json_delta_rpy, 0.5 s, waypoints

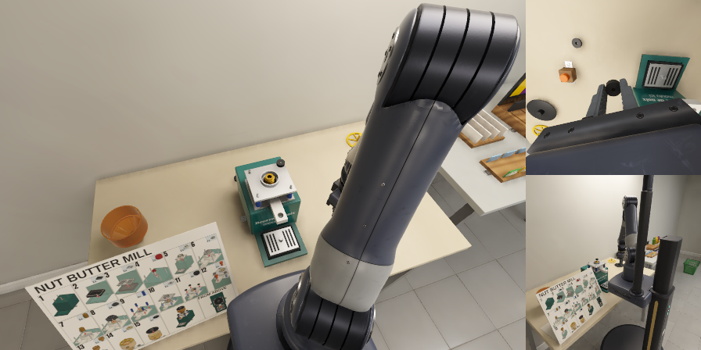R 301 -195 183, 0 0 -100, -35 94 0, 25. Base. Head -17 53. Camera 12 131 850, 58 -18 -79, -30 -96 0

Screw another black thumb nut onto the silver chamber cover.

{"arm": {"position": {"x": 82.1, "y": 159.1, "z": 73.2}, "rotation": {"roll": 0.2, "pitch": -0.6, "yaw": 17.9}, "grip": 0.18}}
